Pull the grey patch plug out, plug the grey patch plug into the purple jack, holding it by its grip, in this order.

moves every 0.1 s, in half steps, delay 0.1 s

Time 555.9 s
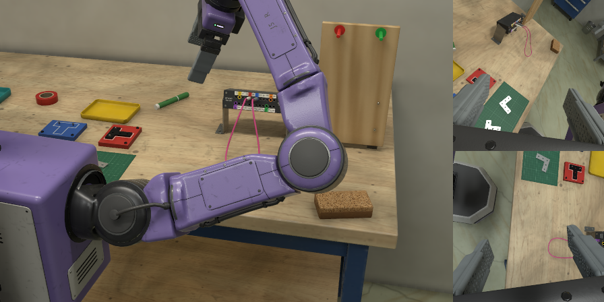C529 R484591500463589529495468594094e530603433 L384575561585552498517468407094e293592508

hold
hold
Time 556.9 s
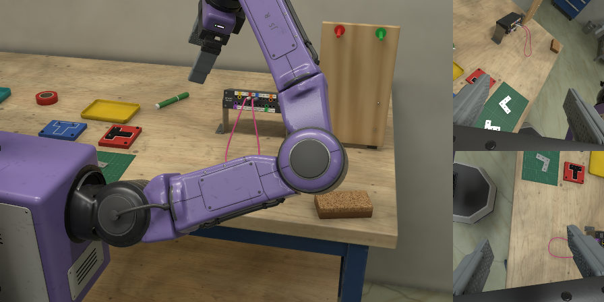C529 R484591500463589529495467594094e530603432 L384575561585552498517468407094e293592508

R551534563513492495500
R565544581515490494500
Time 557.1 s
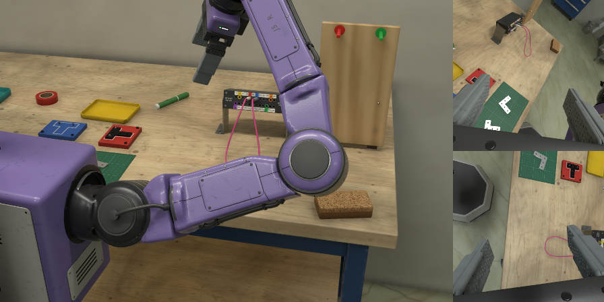C529 R487593503464588530494465594094e530604432 L384575561585552498517468407094e293592508

R573552593519490492500
R575554596521490493500
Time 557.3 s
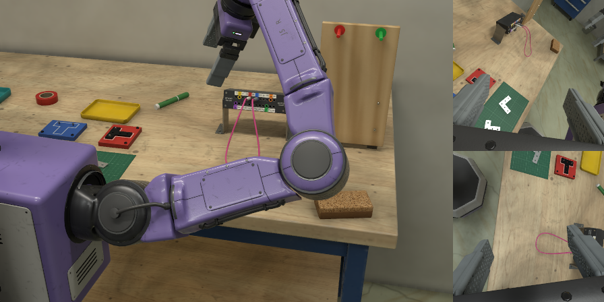C529 R493597511464587533490461592094e531605433 L384575561585552498517468407094e293592508

R574556599523488492500
R573556600525488491491
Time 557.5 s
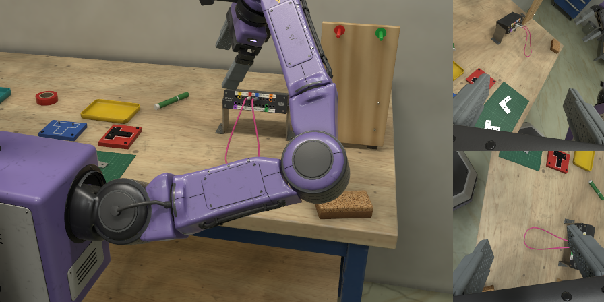C529 R499601519465586537486456589094e531607434 L384575561585552498517468407094e293592508

R568556600526488489500
R565556599528486490470
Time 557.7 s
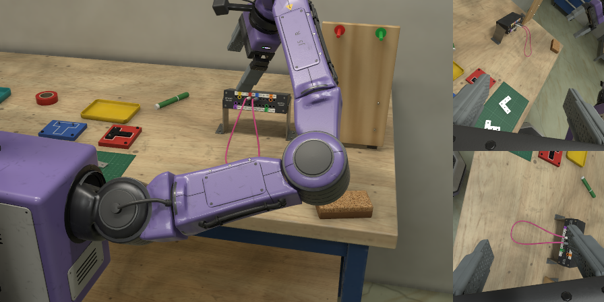C529 R505606527465584542482450585094e532608436 L384575561585552498517468407094e293592508

R561556599528486490500
R556556599530484489460
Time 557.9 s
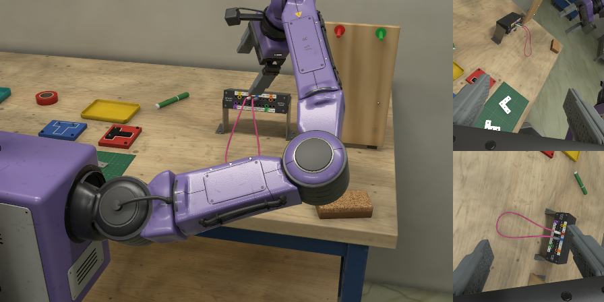C529 R510611536466582547477444580094e532609437 L384575561585552498517468407094e293592508

R552556599532484488460
R544556597532484488460
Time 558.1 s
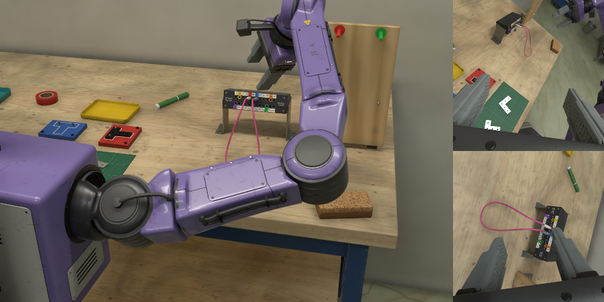C529 R515616544466578552471439574049e532610440 L384575561585552498517468407094e293592508

R535556592535484489468
R526552588536482488496
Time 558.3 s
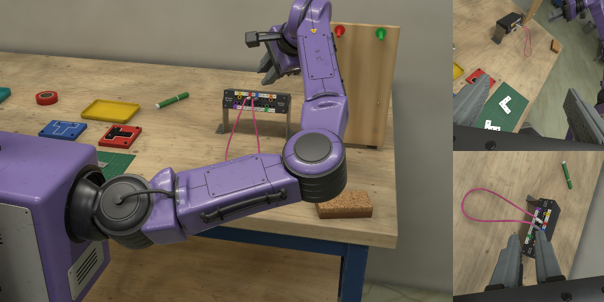C529 R519620552466575557465434566017e532611443 L384575561585552498517468407094e293592508

R515548580536482488500
R505542570536482488500
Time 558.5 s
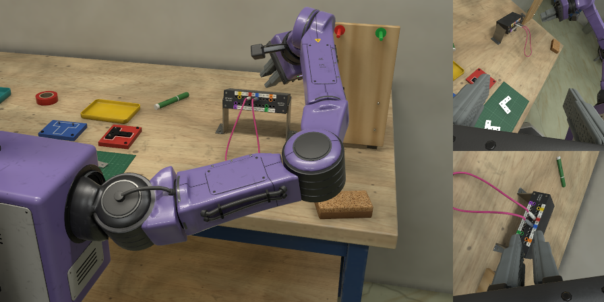C529 R521625560465570562459429557016e532612445 L384575561585552498517468407094e293592508

R498534553528486490500
R494522537523490492500
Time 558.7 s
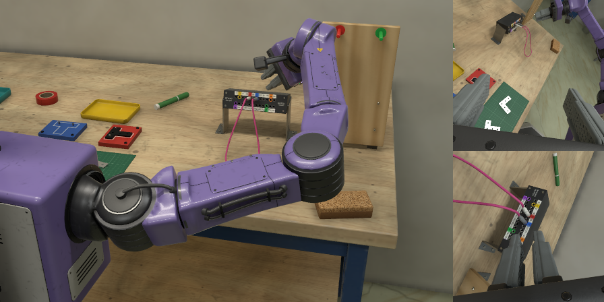C529 R521629565464565567454425548016e532614447 L384575561585552498517468407094e293592508

R494510519513494495500
hold
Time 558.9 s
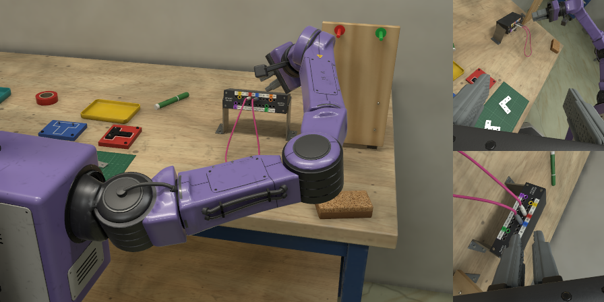C529 R521631568463561570451423542016e533615448 L384575561585552498517468407094e293592508

hold
R500500500
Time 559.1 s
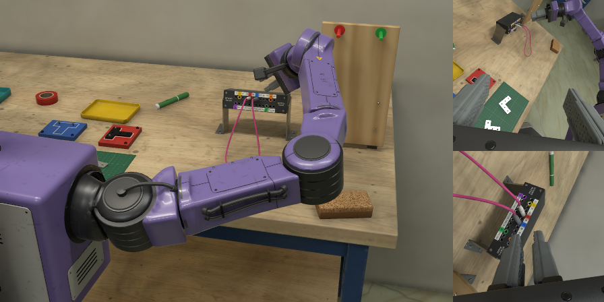C529 R521631569463560571450423540016e533616449 L384575561585552498517468407094e293592508

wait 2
R498512505
R497524511
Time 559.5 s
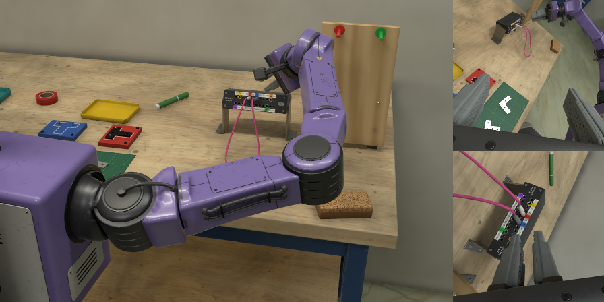C529 R521631569463560571450423540016e533616449 L384575561585552498517468407094e293592508

R494538519
R492546524500498500500
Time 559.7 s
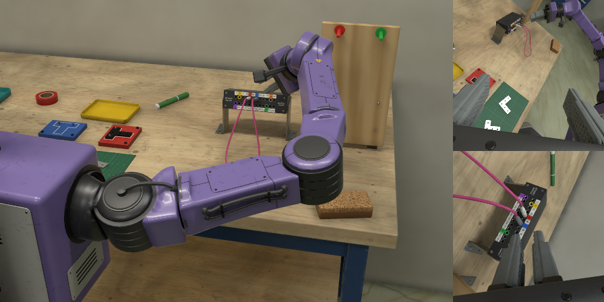C529 R520633570463560571450423540016e533616449 L384575561585552498517468407094e293592508

R489548531
R484546533
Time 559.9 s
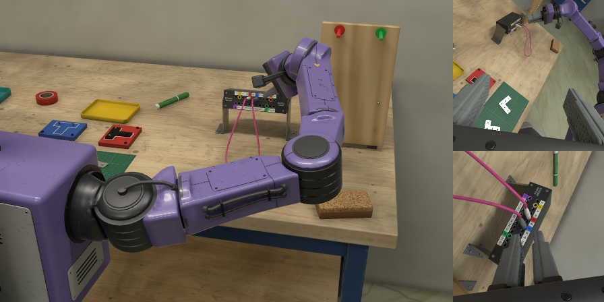C529 R520637572463561570450423540016e532617450 L384575561585552498517468407094e293592508

R482538534
R484532533
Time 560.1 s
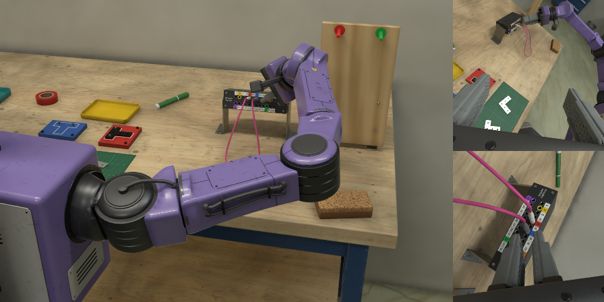C529 R518641575462561570450423540016e532618453 L384575561585552498517468407094e293592508

R486524525
R491516518
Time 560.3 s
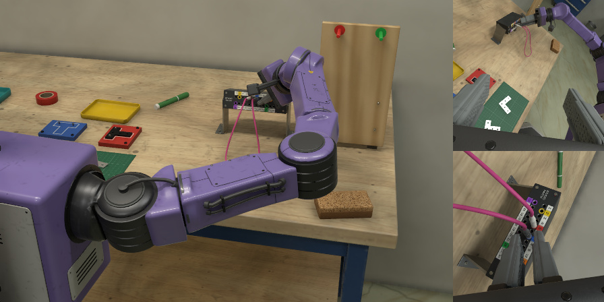C529 R517644578462561570450423540016e531618455 L384575561585552498517468407094e293592508

R496508509
hold
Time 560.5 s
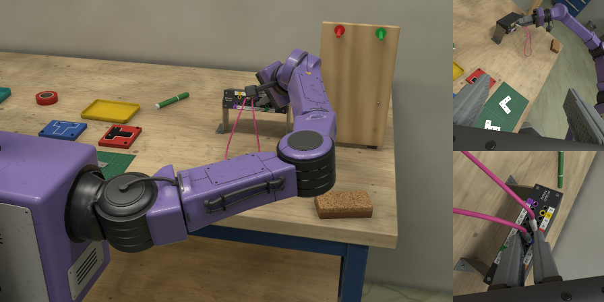C529 R516645579462561570450423540016e531618457 L384575562585552498517468407094e293592508

hold
hold
R500500500500500500484
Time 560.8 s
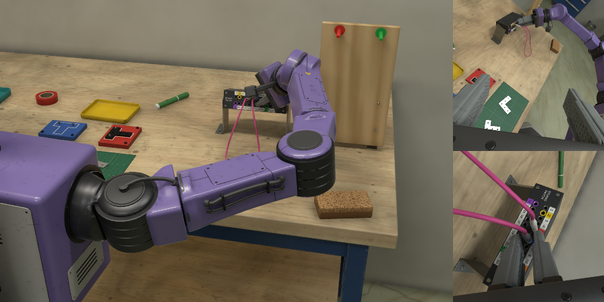C529 R516645580462560570450423540016e531619458 L384575561585552498517468407094e293592508

hold
R500500500
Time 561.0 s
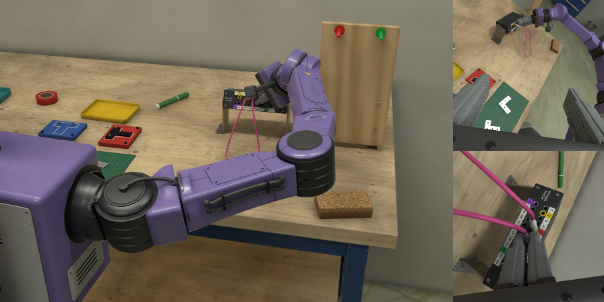C529 R516645580462560570450423539007e531619458 L384575561585552498517468407094e293592508

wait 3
R498498496
R496496493500498500500
R495492487
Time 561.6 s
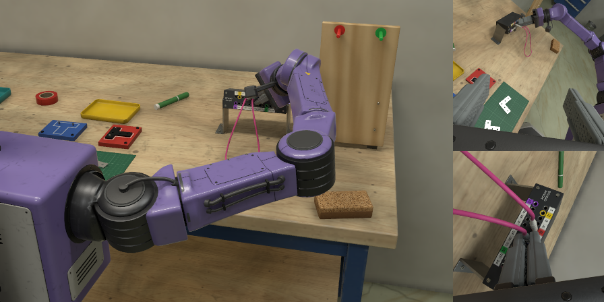C529 R516645580462560570450423539007e531619457 L384575561585552498517468407094e293592508

R493490479
R492486468
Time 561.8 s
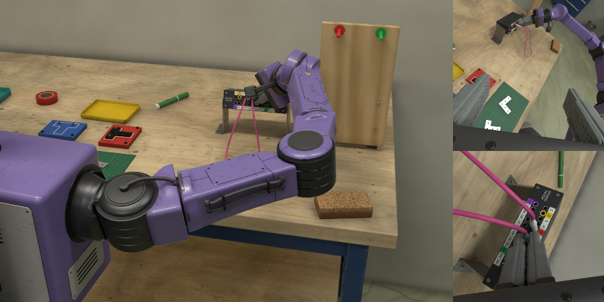C529 R516645580462560570450423539007e531619457 L384575562585553498517468407094e293592508

R489484463
R490486464
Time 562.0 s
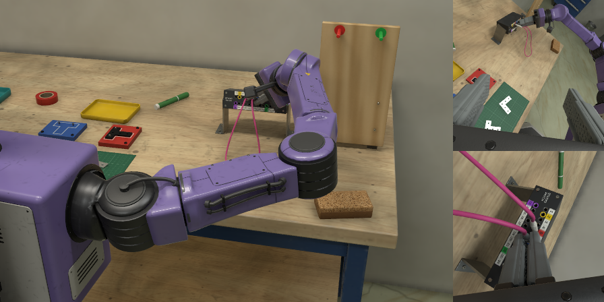C529 R516645578462560570450423539007e532619455 L384575562585553498517468407094e293592508

R493490474500500500500
R497498486
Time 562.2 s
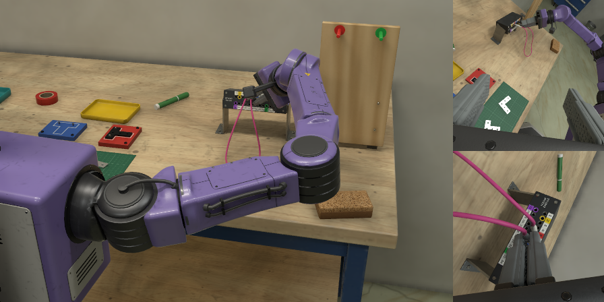C529 R515643574462560570450423539007e532619452 L384575561585552498517468407094e293592508

R499498494
hold
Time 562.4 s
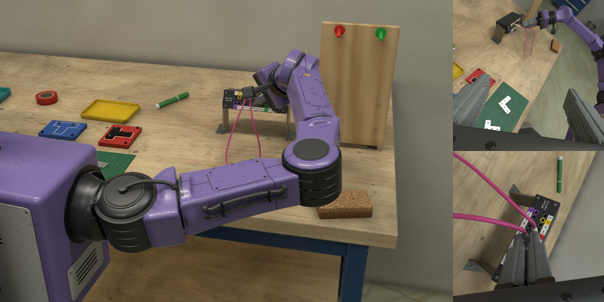C529 R514643573462560570450423539007e533619450 L384575561585552498517468407094e293592508

hold
hold
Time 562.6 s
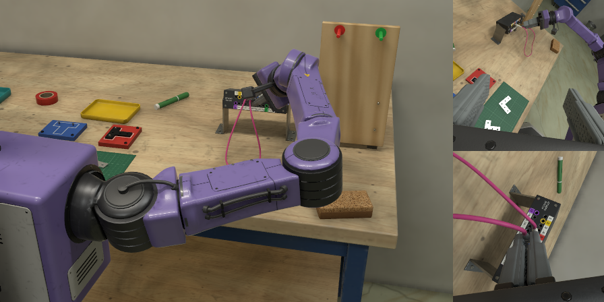C529 R514643572462560570450423539007e533619450 L384575561585552498517468407094e293592508

R500500500
R499496498500498496500
R499488498498496488500
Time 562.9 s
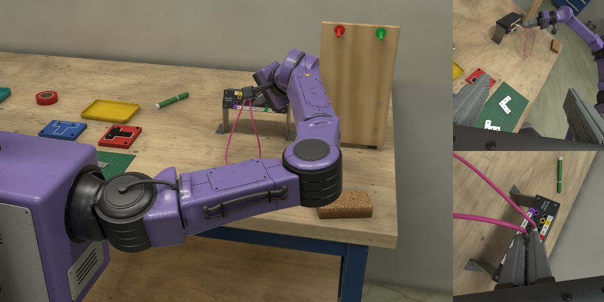C529 R514643572462560570450423539007e533619450 L384575561585552498517468407094e293592508

R495480498495492478500
R489478501492488468500
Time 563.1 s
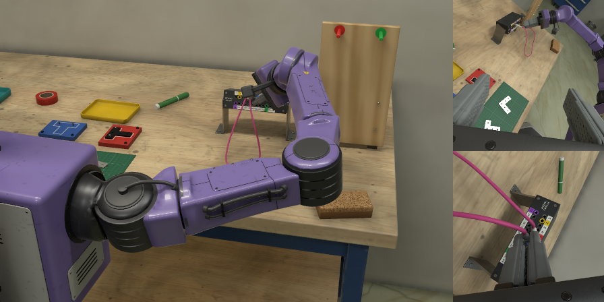C529 R514641572464562569446425539007e533618450 L384575561585552498517468407094e293592508

R483480502490486460500
R479484504490484455500
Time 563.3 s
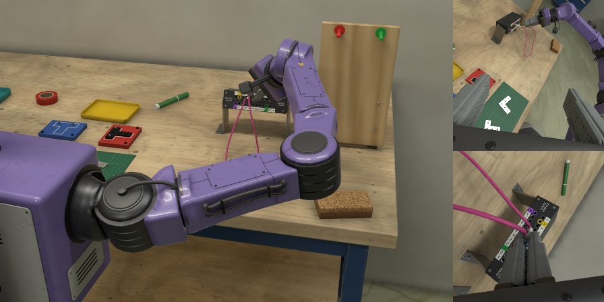C529 R513640572467567567438432538007e532616452 L384575561585552498517468407094e293592508

R473488505490484455500
R467496506491484457500
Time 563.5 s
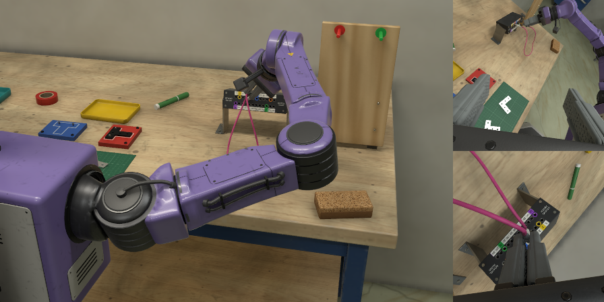C529 R511638573473573563428442537007e531613454 L384575561585552498517468407094e293592508

R464504505491484457500
R464512505491484457500
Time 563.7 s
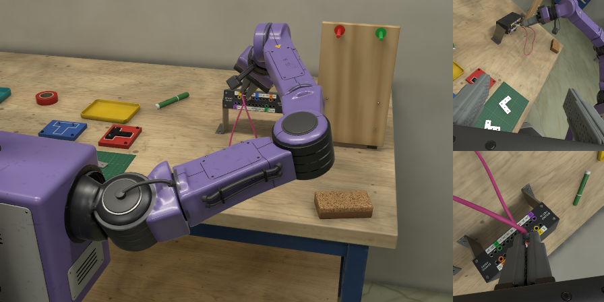C529 R509638573480577560419452535007e529610457 L384575561585552498517468407094e293592508

R466518504491486457500
R469522505491486457500e479478533
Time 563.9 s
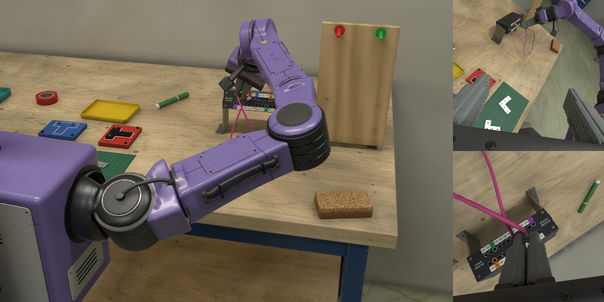C529 R506639573487581557412464532007e528607460 L384575561585552498517468407094e293592508

R472524503489486458500
R479526504489484458500
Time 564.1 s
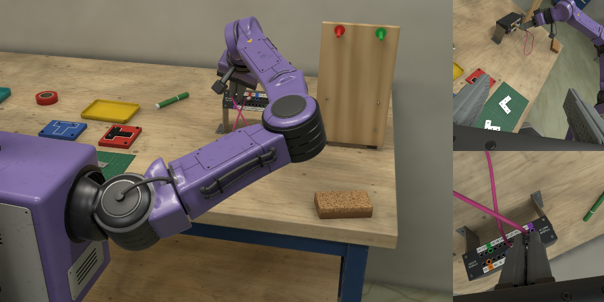C529 R503641574495584555407476529007e526605462 L384575561585552498517468407094e293592508

R488524502491486462500
R495524503494488471500
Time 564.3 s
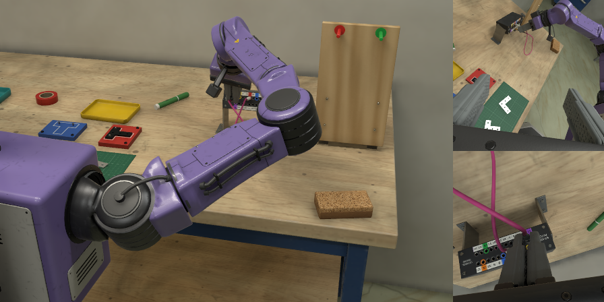C529 R501643574503585552404489525007e524603465 L384575561585552498517468407094e293592508

R496516502497494481500
hold
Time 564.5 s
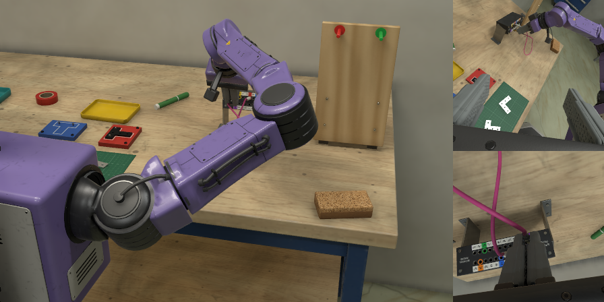C529 R501645574509586551402497522007e523602467 L384575561585552498517468407094e293592508

hold
hold
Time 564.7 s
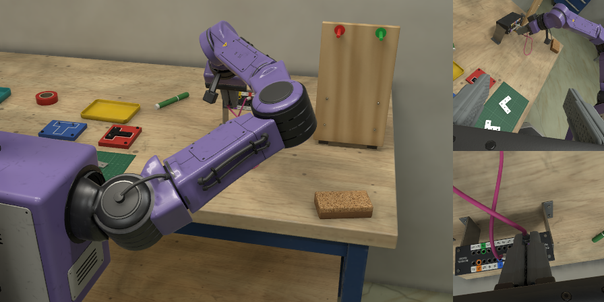C529 R501646575511586550402500521007e522601467 L384575561585552498517468407094e293592508

R501500502
R503502505
R502504508
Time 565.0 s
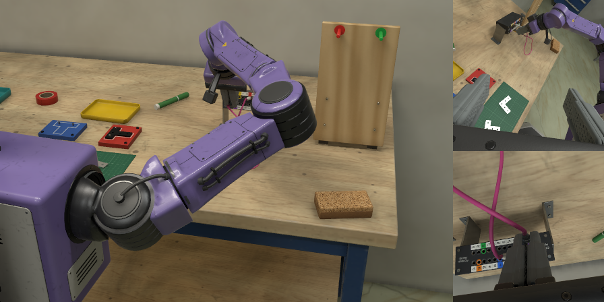C529 R501646575511586550402500521007e522601467 L384575561585552498517468407094e293592508

R502506512
R502506512
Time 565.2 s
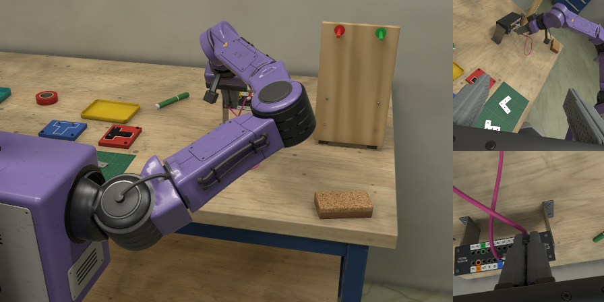C529 R501646575511586550402500521007e522601468 L384575561585552498517468407094e293592508

R503506514
R504504512
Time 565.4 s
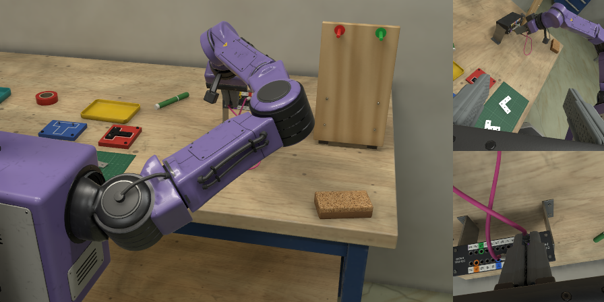C529 R501647577511586550402500521007e521601469 L384575561585552498517468407094e293592508

R502504512
R502504512
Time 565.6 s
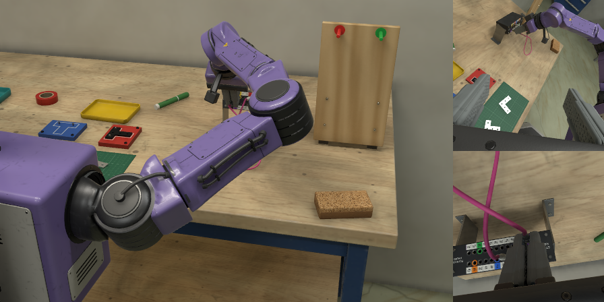C529 R501647578511586550402500521007e521602470 L384575561585552498517468407094e293592508

R503506514
R504508516
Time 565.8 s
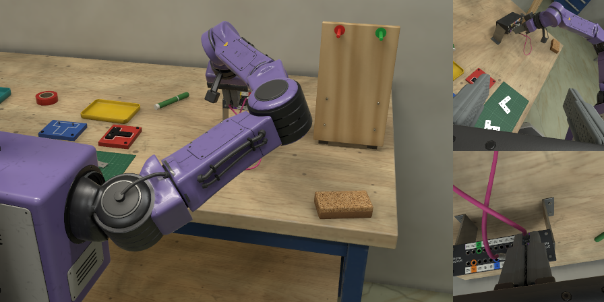C529 R501648578511586550402500521007e520602471 L384575561585552498517468407094e293592508

R505510518502498499500
R504510516
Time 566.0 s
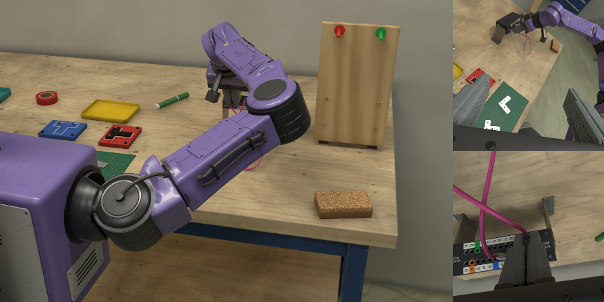C529 R502648580511586550402500521007e520602472 L384575561585552498517468407094e293592508

R504510516502500499500
R505512518
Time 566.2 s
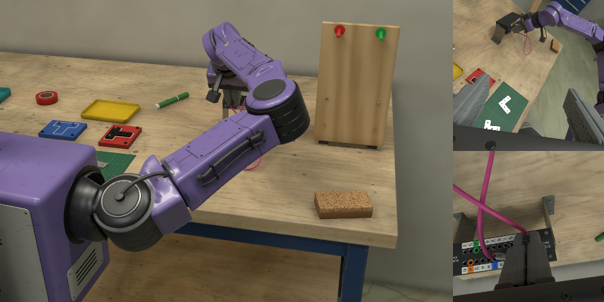C529 R502648580511586550402500521007e520602472 L384575561585552498517468407094e293592508

R507512521
R507514526
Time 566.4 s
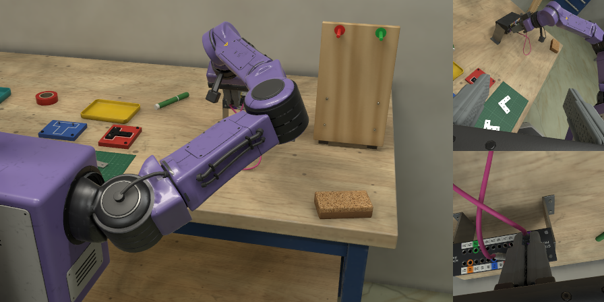C529 R502648581511586550402500521007e519602473 L384575561585552498517469407094e293592508

R506512520
hold
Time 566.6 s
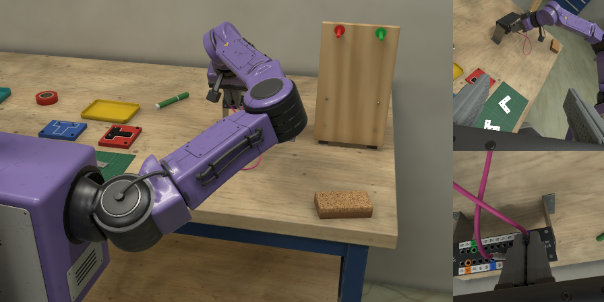C529 R502649581511586550402500521007e519603474 L384575561585552498517468407094e293592508

hold
hold
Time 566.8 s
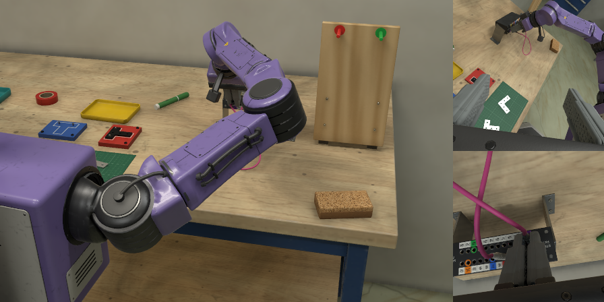C529 R502649581511586550402500521007e519603474 L384575560585552498517469407094e293592508

R505508513
R503506510
R502502504
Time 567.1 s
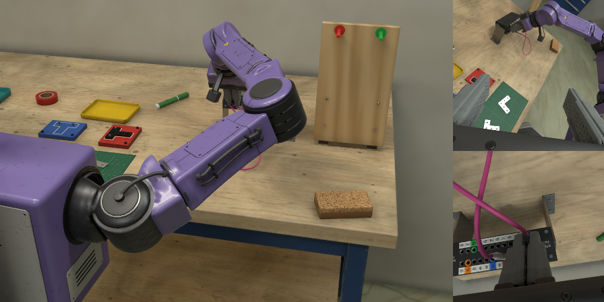C529 R502649581511586550402500521007e519603474 L384575560585552498517469407094e293592508

R500500500
R499498498500498500500
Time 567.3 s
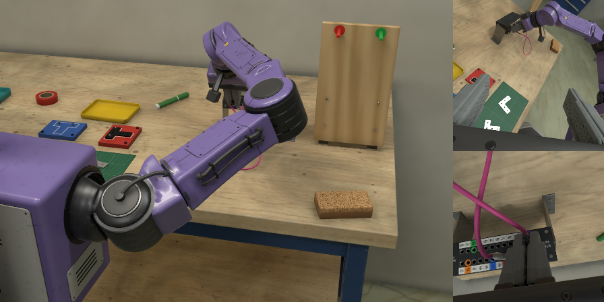C529 R502649581511586550402500521007e519602474 L384575561585552498517468407094e293592508

R498496496
hold
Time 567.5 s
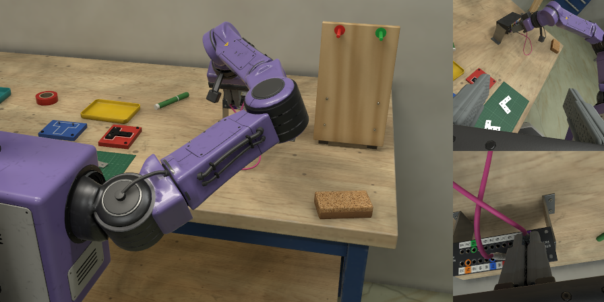C529 R502649581511586550402500521007e519602473 L384575562585552498517468407094e293592508

hold
hold
